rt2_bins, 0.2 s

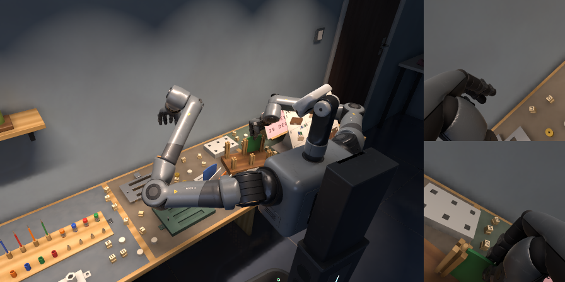R 579 -181 143, 2 0 -100, 99 -10 2, 0, tips 17 36 123, 24 51 125, 6 50 124, -14 43 56. L 565 269 334, 0 0 -100, -100 0 0, 96, tips 17 13 122, 29 -106 123, 6 -107 125, -18 -107 121. Base. Camera -445 654 1012, 71 -41 -57, -48 -88 2

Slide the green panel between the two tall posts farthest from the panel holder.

0 128 128 122 128 128 128 255 128 128 128 128 128 128 128 128 128 128 128 128 128 128 128 128 128 128 0 128 128 128 128 128 128 128 128 128 128 128 128 128 128 128
